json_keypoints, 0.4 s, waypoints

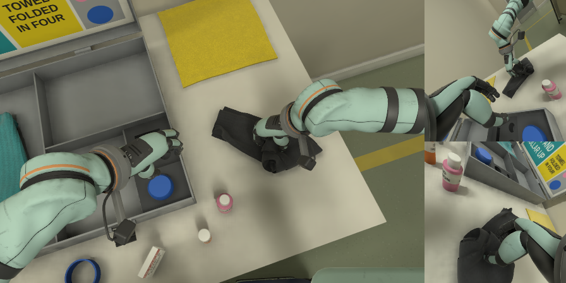R 519 33 27, -11 -21 -97, 47 85 -23, 23, tips 12 22 105, 18 57 105, 3 57 105. L 454 241 163, 11 -10 -99, -73 67 -15, 35, tips 12 -15 104, 18 -63 106, 3 -63 105. Base. Camera 283 148 666, 37 2 -93, -6 -100 -5
{"right": {"points": [532.3, 58.0, 143.6, 508.7, 15.4, 31.9, 528.9, 51.5, 21.9], "thumb": [12.4, 21.5, 104.7], "index": [17.9, 56.7, 105.3], "middle": [3.1, 56.7, 105.4]}, "left": {"points": [441.5, 253.0, 281.5, 434.3, 259.5, 158.8, 474.3, 222.6, 166.8], "thumb": [12.4, -15.5, 104.3], "index": [17.9, -63.2, 105.5], "middle": [3.5, -63.0, 105.1]}, "base": [0.0, 0.0, 0.000]}

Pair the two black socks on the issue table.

{"right": {"points": [532.5, 57.8, 143.7, 508.4, 15.4, 30.9, 533.7, 60.6, 20.9], "thumb": [13.5, 14.7, 104.1], "index": [17.9, 61.3, 105.3], "middle": [3.1, 61.2, 105.4]}, "left": {"points": [441.5, 253.1, 281.4, 434.3, 259.7, 158.7, 474.3, 222.8, 166.7]}, "base": [-0.1, 0.1, 0.000]}
